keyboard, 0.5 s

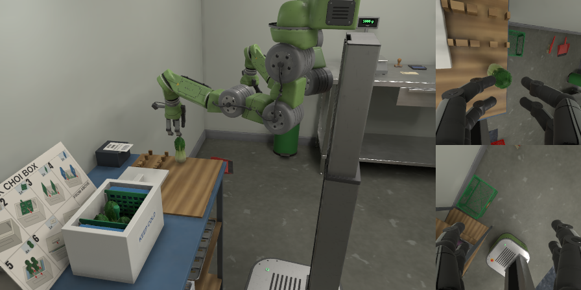R 152 573 1722, -7 99 13, 93 1 37, 126, tips 18 -74 147, 18 74 147, -18 74 147, -18 -74 147. L -180 581 1363, 3 93 36, 18 -36 92, 37, tips 18 26 146, 18 -27 147, -18 -26 146, -18 27 147. Base. Camera 759, 0 44 90, 100 1 0

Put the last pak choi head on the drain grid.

L> d4 f6 w8 l1 x1
